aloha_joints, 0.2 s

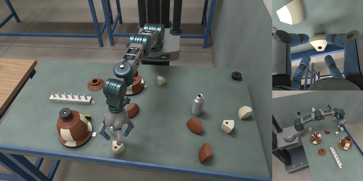R joints -13 22 60 36 9 71 -43, 802 -69 953, 21 -8 -97, 88 45 15, 59, tips 0 -39 157, 39 0 157, 0 39 157, -39 0 157. Torso joints 592. Base. Camera 1253 166 1785, -65 -17 -74, -16 98 -9
[-0.234, 0.377, 1.046, 0.636, 0.149, 1.235, -0.743, 0.37, 0.000, -0.039, 0.157, 0.039, 0.000, 0.157, 0.000, 0.039, 0.157, -0.039, 0.000, 0.157, 0.592, 0.000, 0.000, 0.000]

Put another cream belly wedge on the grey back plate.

[-0.195, 0.347, 1.087, 0.595, 0.056, 1.198, -0.766, 0.37, 0.000, -0.039, 0.157, 0.038, 0.000, 0.157, 0.000, 0.039, 0.157, -0.039, 0.000, 0.157, 0.592, 0.000, 0.000, 0.000]
